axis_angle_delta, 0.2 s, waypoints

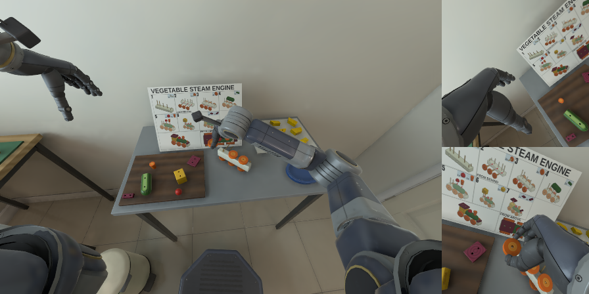R 525 48 142, 1 31 -95, 100 -3 0, 23, tips 15 20 124, 15 71 125, 7 45 63, -10 42 56, -22 42 51. L 451 386 358, 0 0 -100, -100 0 0, 96, tips 15 12 123, 21 -106 124, 4 -106 125, -13 -107 122, -28 -104 102. Base. Camera 112 4 578, 66 2 -75, 3 -100 0

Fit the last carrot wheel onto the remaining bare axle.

right position: 1.8 -3.1 -1.9; rotation: -0.03 0.01 -1.00 9.7; gripper: 0.8; thumb: 0.2 2.0 -0.4; index: 0.3 -1.9 -0.5; middle: 0.0 0.0 0.0; ring: 0.0 -0.1 0.0; little: 0.0 0.0 0.0
left position: 0.0 0.0 0.0
base: 0.0 0.0 0.0
